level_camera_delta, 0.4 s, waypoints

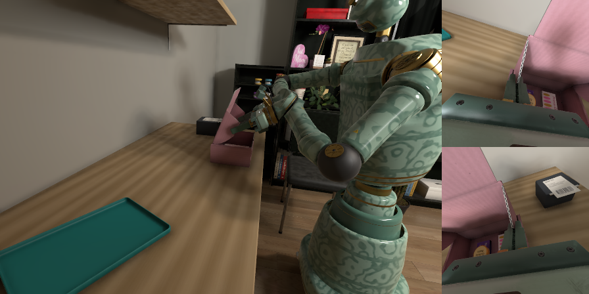R 102 215 992, -85 48 21, 26 3 97, 2. L 60 214 792, -87 48 14, 15 -2 99, 2. Base. Camera 1109, 2 34 94, 100 -5 0

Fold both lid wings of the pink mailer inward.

R515527499508501533498 L515527496506501536498 B500500500
